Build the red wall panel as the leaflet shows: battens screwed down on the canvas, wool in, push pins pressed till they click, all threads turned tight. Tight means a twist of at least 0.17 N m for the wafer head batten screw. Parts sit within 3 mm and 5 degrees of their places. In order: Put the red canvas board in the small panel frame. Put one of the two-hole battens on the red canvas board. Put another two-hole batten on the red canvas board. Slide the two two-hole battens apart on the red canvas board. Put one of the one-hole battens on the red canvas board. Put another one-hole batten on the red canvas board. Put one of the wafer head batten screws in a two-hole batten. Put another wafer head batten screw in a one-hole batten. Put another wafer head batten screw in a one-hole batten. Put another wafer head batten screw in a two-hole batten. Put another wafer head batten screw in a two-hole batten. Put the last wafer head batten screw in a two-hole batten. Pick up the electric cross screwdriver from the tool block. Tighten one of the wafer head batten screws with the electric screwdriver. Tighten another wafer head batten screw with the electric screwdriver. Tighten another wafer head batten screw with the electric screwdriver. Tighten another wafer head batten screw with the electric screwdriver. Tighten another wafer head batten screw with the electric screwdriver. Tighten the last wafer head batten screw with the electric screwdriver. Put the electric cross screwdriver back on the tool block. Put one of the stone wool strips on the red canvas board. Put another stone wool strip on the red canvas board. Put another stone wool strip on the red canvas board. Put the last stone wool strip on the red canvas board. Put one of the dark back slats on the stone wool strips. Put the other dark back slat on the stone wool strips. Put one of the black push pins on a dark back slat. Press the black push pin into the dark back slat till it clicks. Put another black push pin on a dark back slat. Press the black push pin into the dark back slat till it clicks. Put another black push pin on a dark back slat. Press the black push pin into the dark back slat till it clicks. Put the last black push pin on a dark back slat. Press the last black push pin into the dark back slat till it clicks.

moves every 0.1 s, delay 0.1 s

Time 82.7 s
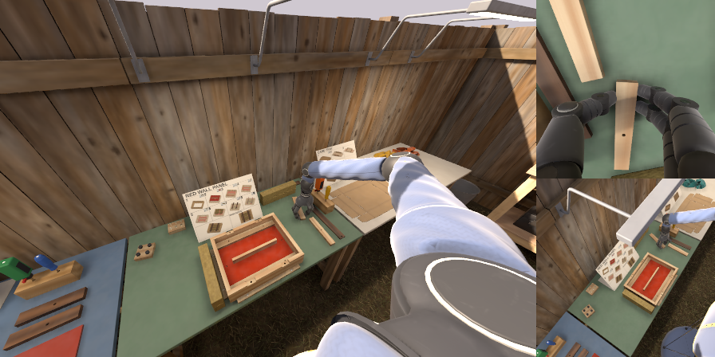C537 R556725447500600500401500483028t500475676i515526678m485526678e617585375

R499467498e506487499
R496460493501499499500e508484499
R488463476501497493500
R477471458501495488500
R470478448501494484500
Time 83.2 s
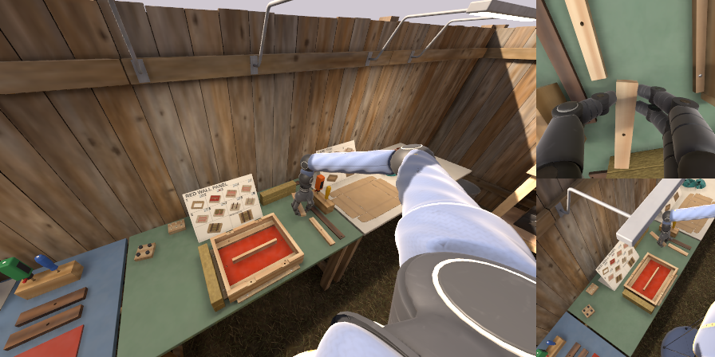C537 R550709436511599502403511478028t500475676i515526678m485526678e620578375

R470483445502493483500
R473487453501494485500e468500517
R479490461500496488500e467498517
R481491466500496489500e462486520
R480491464501496489500e452474524
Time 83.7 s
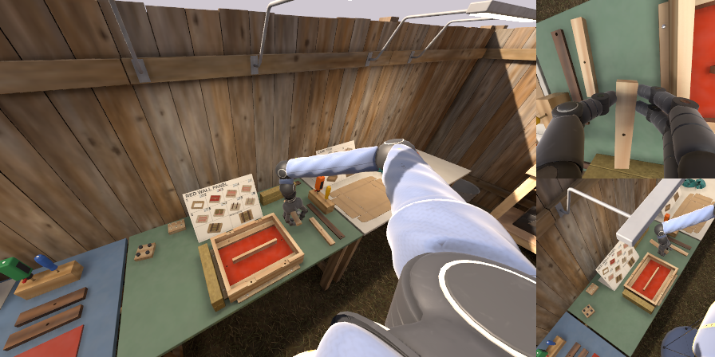C537 R541703416531595507410532471028t500475676i515526678m485526678e606575383

R479489463501496488500e438463527
R478488460501496487500e428462526
R479488461501496487500e424466522
R480490462501496488500e424472516
R482490463500496488500
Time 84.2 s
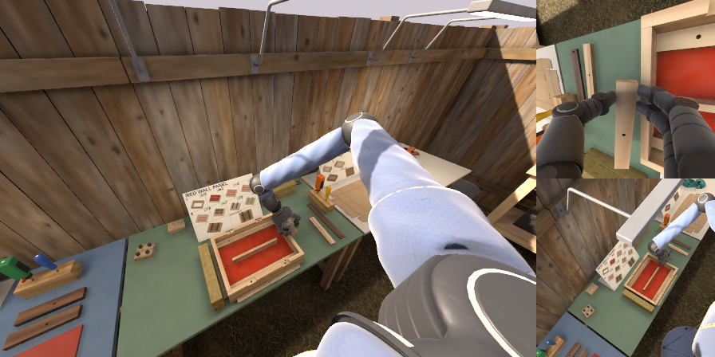C537 R532697396549586513421550465028t500475676i515526678m485526678e572555394

R481489465500496489500
R482493464501496489500e418483502
R485493472501497491500e426481498
R488497479500498494500e442487495
R494501488500500496500e463491496
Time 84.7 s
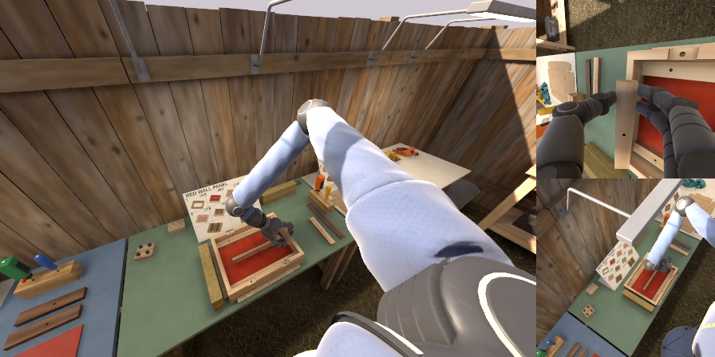C537 R525695382561577518432563461028t500475676i515526678m485526678e536548395

R498504495e478497497
Re492497499
hold
hold
hold
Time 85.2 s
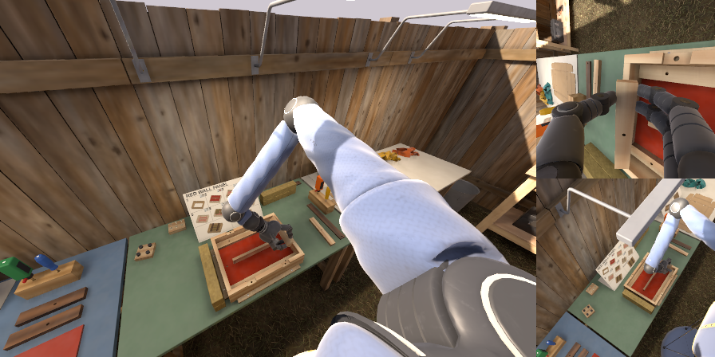C537 R524697381562576518433564462028t500475676i515526678m485526678e529546393

hold
R499499498
hold
hold
hold
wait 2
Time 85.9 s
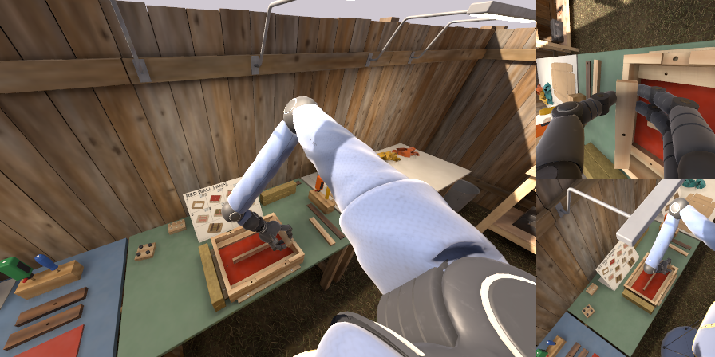C537 R524697380562576518433564461028t500475676i515526678m485526678e529546393

hold
R500507499
R500515499501500501500
R501521499
R500522499
R500521498
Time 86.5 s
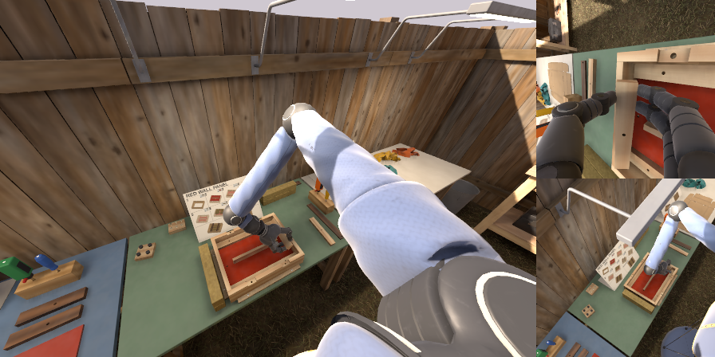C537 R524706381562576518433563462028t500475676i515526678m485526678e528553394

R499518499
R500515499
R500512499e496511499
R499509500501500501500
R498507501502500501500
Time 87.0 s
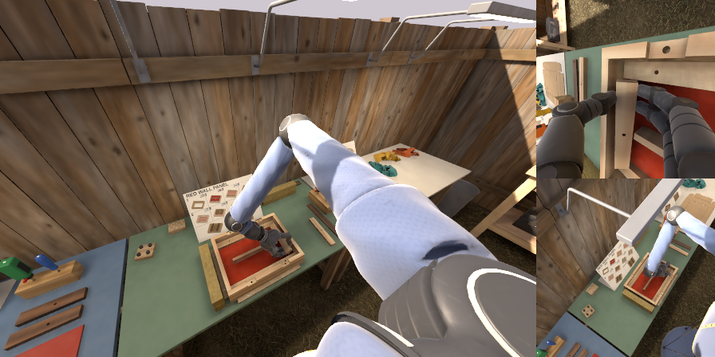C537 R524715381562576518433564462028t500475676i515526678m485526678e525561393

R499507500503500502500
R500506499504499502500
R500505498504499502500
R499503498503500502500
R499501498
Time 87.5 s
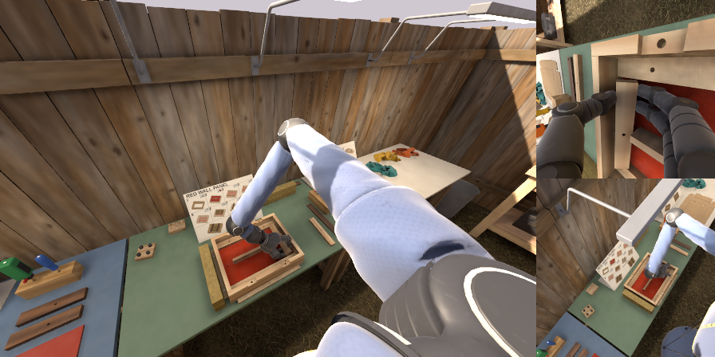C537 R524718381559577523431563465028t500475676i515526678m485526678e525563393

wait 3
Rt500512496i500491497m500491497
Rt500501500i500499500m500499500
Rt500499500i500501500m500501500
Rt500497500i500502500m500502500
Rt500497500i500503500m500503500
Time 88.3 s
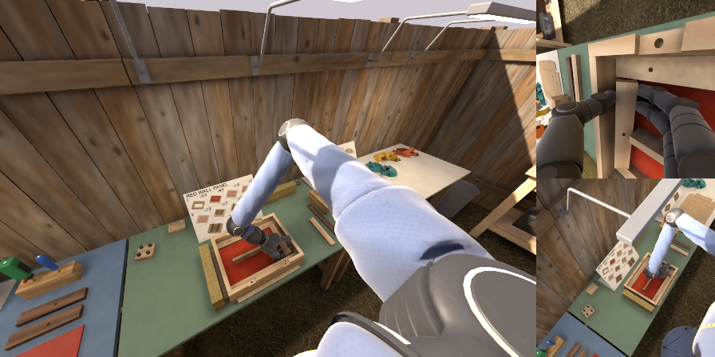C537 R524719381559577523430563466032t500473677i515527678m485527678e525564393

hold
Rt500498500
Rt500498500
R497498497
R493497495
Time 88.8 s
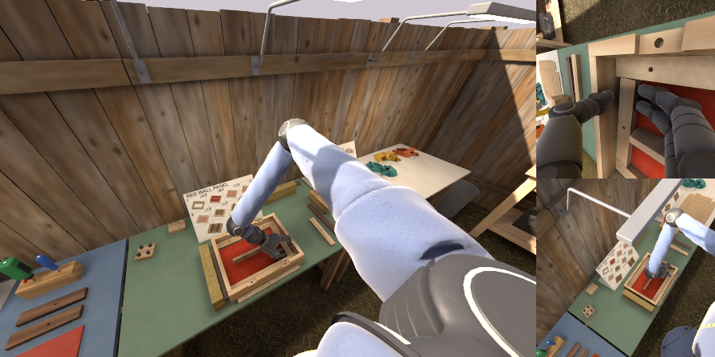C537 R524719381559577523430563466038t500469677i515530678m485530678e525564393

R490497493
R489497493
R492498494
R497498497
hold
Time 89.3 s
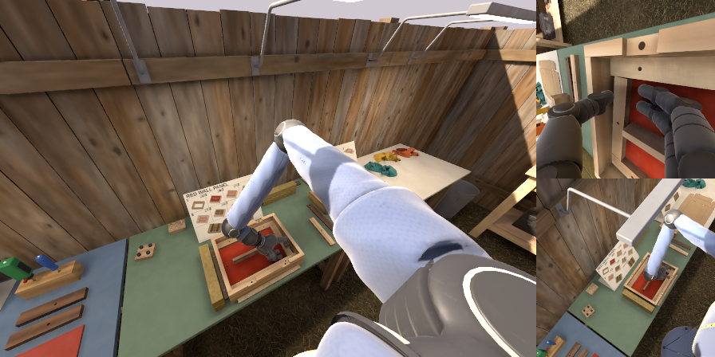C537 R520718379559577523431563466038t500469677i515530678m485530678e522564392

hold
hold
R498500504501498500500t500509500i500491500m500491500
R497502509502497500500t500513500i500488500m500488500
R497503512503496500500t500508500i500492500m500492500e494501499
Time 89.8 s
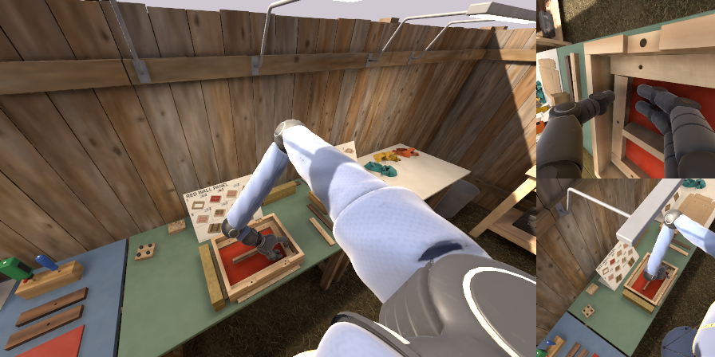C537 R519719382558577526431564465021t500478677i515521678m485522678e521564392

R497503512503495501500t500507497i500494498m500495498
R498502510502496501500t500502500i500496500m500497500
R501500508502497500500t500507498i500495499m500495499
R504500505t500513495i500490497m500490497
R505499502t500499500i500500501m500499500
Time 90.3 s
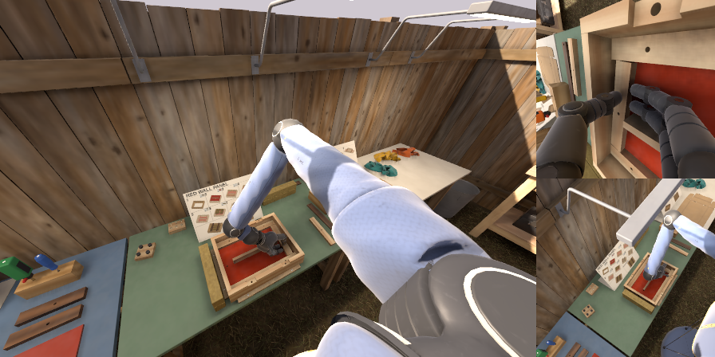C537 R519719387557576531433564463005t500487674i515514677m485515677e520564392

R506499502t500494502i500502501
R506499502m500504502
R506499502
R505499501t500499501i500501500
hold
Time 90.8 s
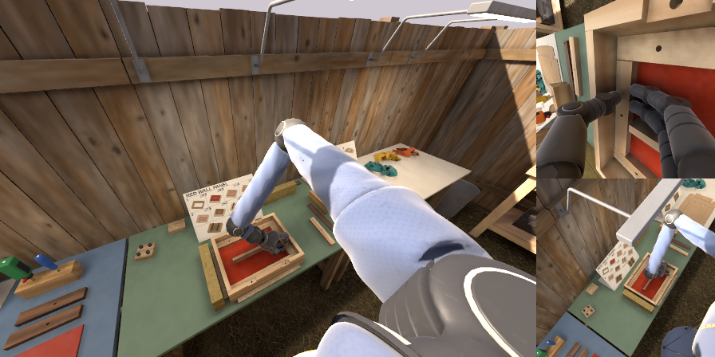C537 R522719388556577531433564463013t500482676i515517678m485517678e523563393

hold
hold
R493496495t500491500i500510500m500510500
R486491491t500483500i500521500m500521500
R482478489t500483500
R483466490i500510500m500511500
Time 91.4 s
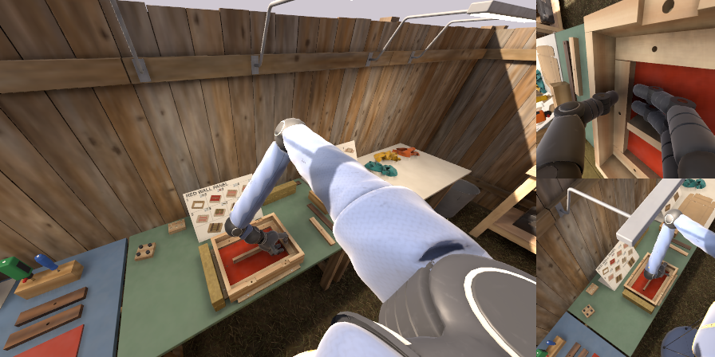C537 R518715385556577531433564463044t500467677i515533678m485533678e520561392

R485456491t500496500m500503500
R492454493499501501500e504461500
R512468501498501504500m500499500e524460503
R533485507496501507500e555470507
R545495510495501509500e579480508
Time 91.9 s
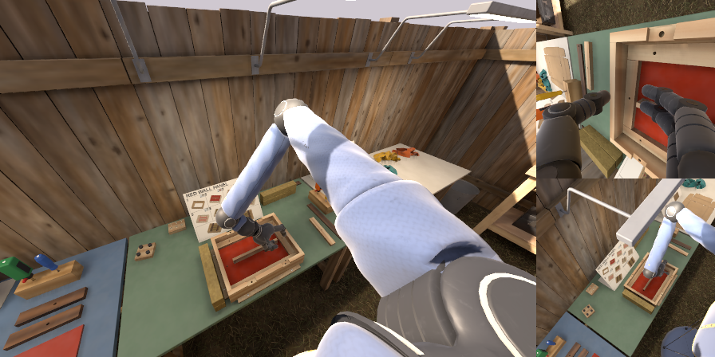C537 R518699385553579530430561462050t500463677i515536678m485536678e531543394

R543497509495501510500e584487504
R539498508495501509500e583493499
R536498507496501508500e584497495
R534497507496501508500e586499490
R535497507496501508500e585501485
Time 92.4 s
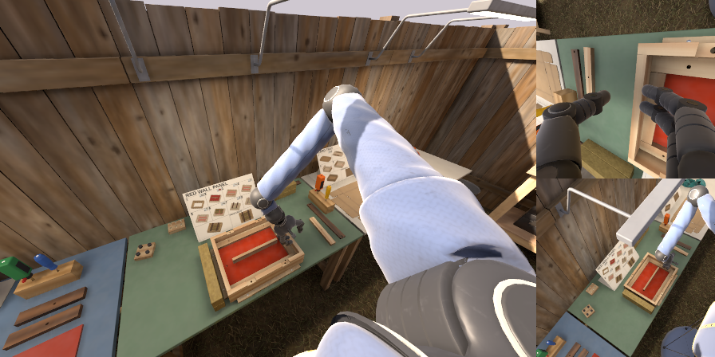C537 R538698389540589521421545459050t500463677i515536678m485535678e573538392

R536499507496501508500e586504479
R536498507497500508500e585504474
R536498507497500508500e580506470
R536497507496501509500e577507465
R536498507496501509500e574510461
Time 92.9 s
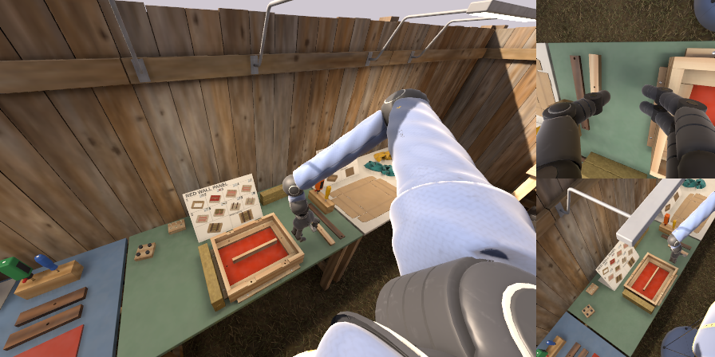C537 R556698394527595514415530457050t500463677i515536678m485535678e614540379

R537498507496501508500e570513458
R538498508496501509500
R541499509496501509500
R542499509496501509500
R540504508496501509500
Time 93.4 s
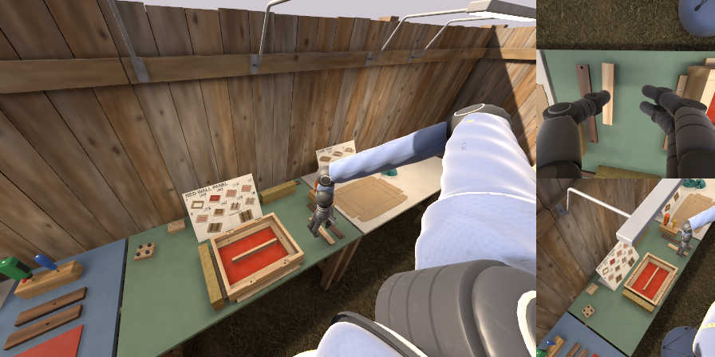C537 R576698399511599506411512456050t500463677i515536678m485535678e648547355

R537511508496500509500e537525462
R527516505497500506500e521522478
R514519502
R503515500
R499510499
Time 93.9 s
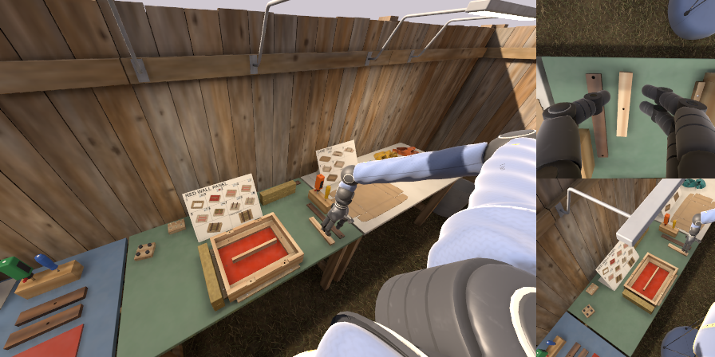C537 R589706402500600500410500457050t500463677i515536678m485535678e656555346

R499504499
R500500498
hold
Re504507496
hold
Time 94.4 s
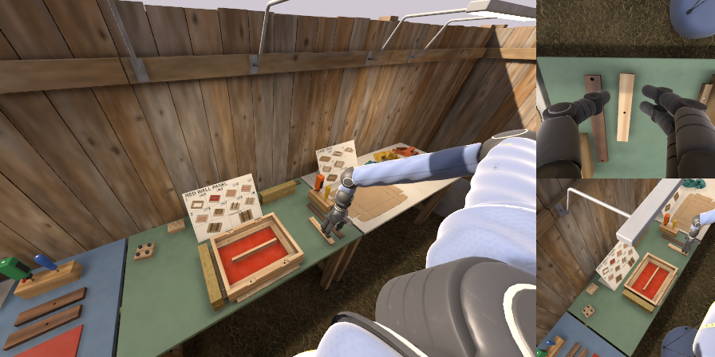C537 R590708402500600500410500457050t500463677i515536678m485535678e657556347

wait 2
Re502505497
Re502505497
Re502505497
Re502505497
Re502505497
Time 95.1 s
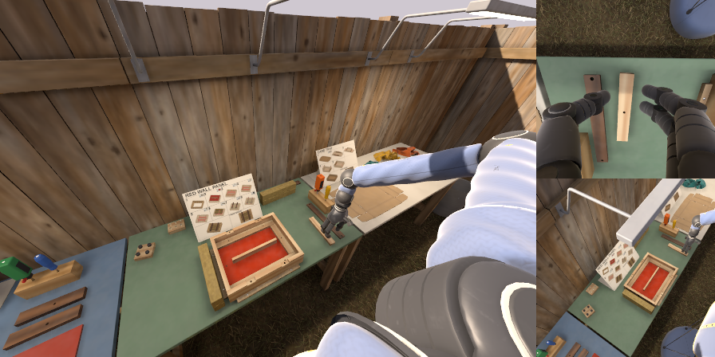C537 R590708402500600500410500457050t500463677i515536678m485535678e657556346

hold
Re502505497
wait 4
R499505499
R499512499
R499521498
R500526498
R500526498e492515507
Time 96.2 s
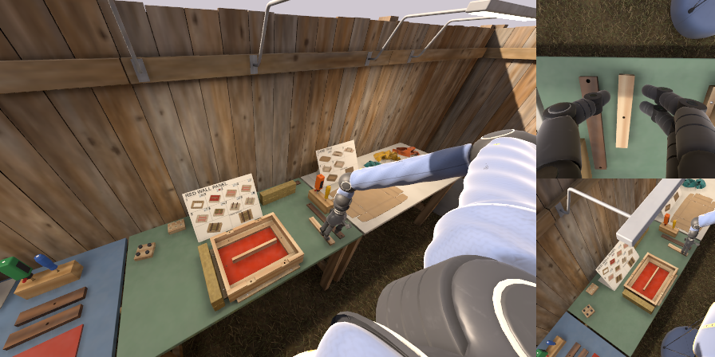C537 R590718402501600500410500457050t500463677i515536678m485535678e652557351

R500522499
R500517498e496515503
R499511499e497512502
R500508498
R499504499
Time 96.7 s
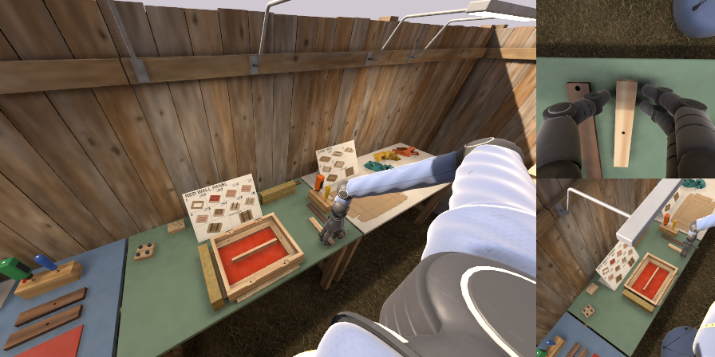C537 R590727402500600500410500457050t500463677i515536678m485535678e651564353

hold
R500499499
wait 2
Rt500506500i500495500m500495500
hold
Rt500506500
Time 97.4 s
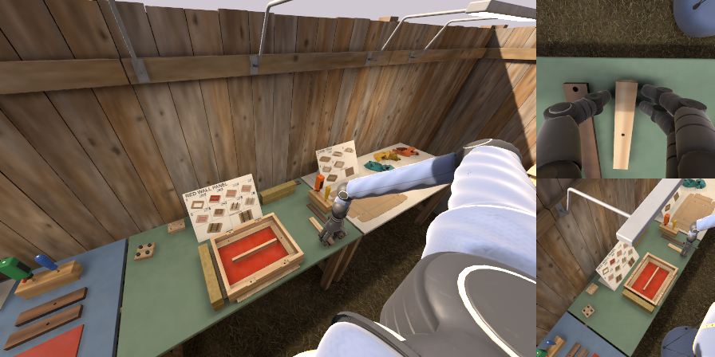C537 R590727402500600500410500457043t500467677i515533678m485532678e651564353

Rt500506500i500495500m500495500
Rt500506499i500495500
Rt500506499m500496500
Rt500506500i500495500m500495500
Rt500499500m500501500
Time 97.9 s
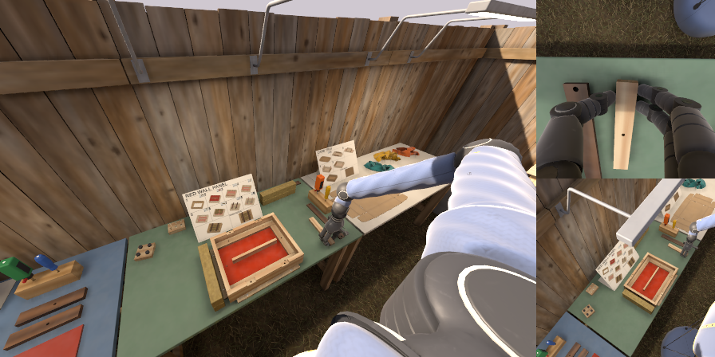C537 R590727402500600500410500457032t500473677i515527678m485528678e651564353

Rt500503499i500497499m500497499
Rt500512495i500491497m500490497
Rt500522492i500485495m500484495
Rt500523491i500484495m500483495
Ri500483495
Rm500482494
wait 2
R499489499e506502494
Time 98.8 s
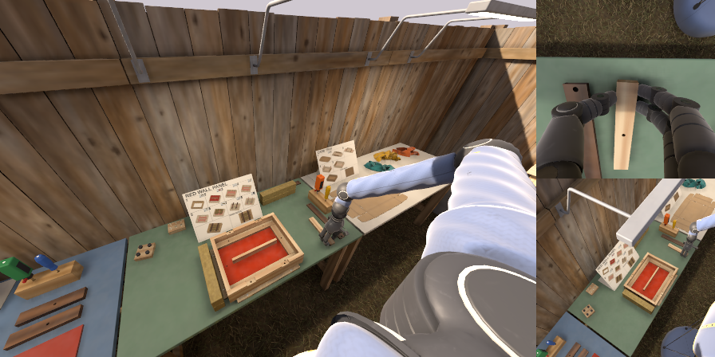C537 R590727402500600500410500457028t500476676i515526678m485526677e651564353

R499479499e512503487
R499465498500500501500e517503480
R496456497500498501500
R481458496500489502500
R464466495500478505500
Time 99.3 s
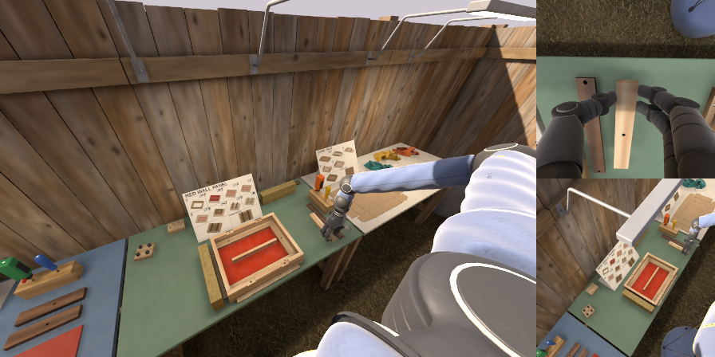C537 R588712402499600501411499454028t500476676i515526678m485526678e658563344

R452479494500471506500
R448490493501468507500
R445494493502467508500
R447494492502467508500e484501518
R448494491503467508500e482500519
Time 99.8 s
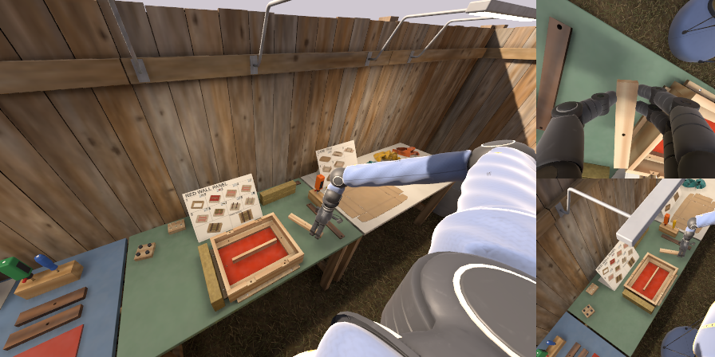C537 R563704399487599499449492414028t500476676i515526678m485526678e652563351

R446493492504467509500e483500518
R446494491505467509500e482501518
R447494492506467509500e481501518
R446493493506467510500
R447494492507468510500
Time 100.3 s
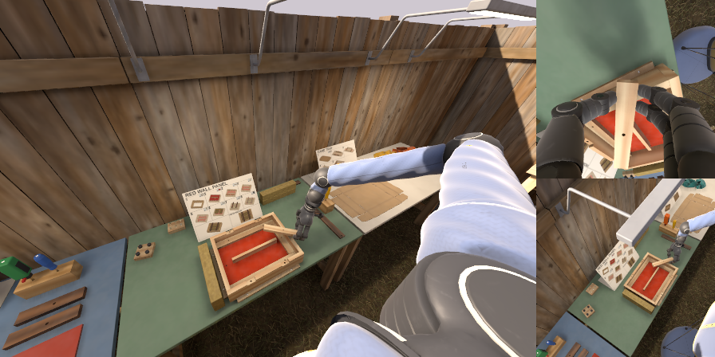C537 R534701394475597495509497400028t500476676i515526678m485526678e641563362

R447495492508469510500
R447494492509469511500e478503517
R446494492510469511500e476501518
R447494492511469511500
R446494492512469511500
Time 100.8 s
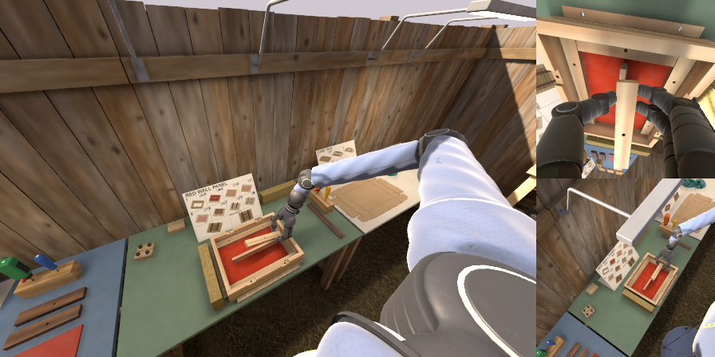C537 R506698390462592491561518423028t500476676i515526678m485526678e627564372

R446494492513470512500
R447494493513471512500e474505515
R447494493514471512500e470505516
R446494492515471512500e468506516
R447495492515472512500e468507515
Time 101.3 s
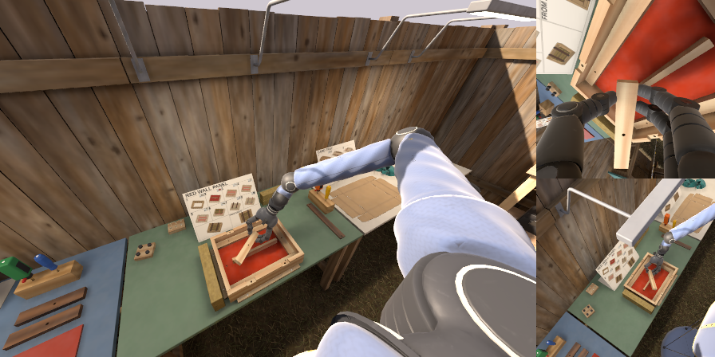C537 R475696386449585487585548479028t500476676i515526678m485526678e611567381

R449495493516474512500e470507513
R450494493516475512500e470507512
R457495493514478511500e473506510
R464496495511482509500
R472498496509486507500
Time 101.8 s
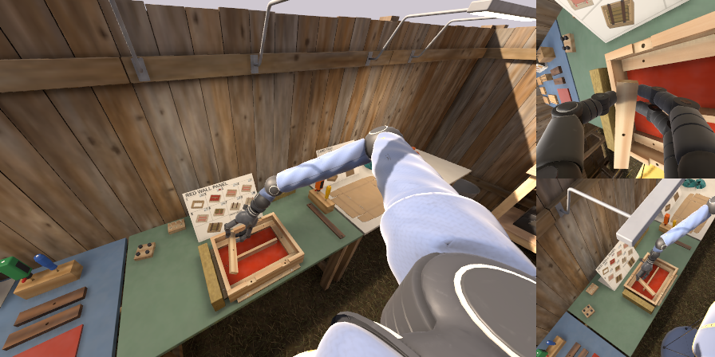C537 R452694383440578484574562525028t500476676i515526678m485526678e595568388

R481501496506490505500
R490504498503495503500
R497505498
R499503498
hold
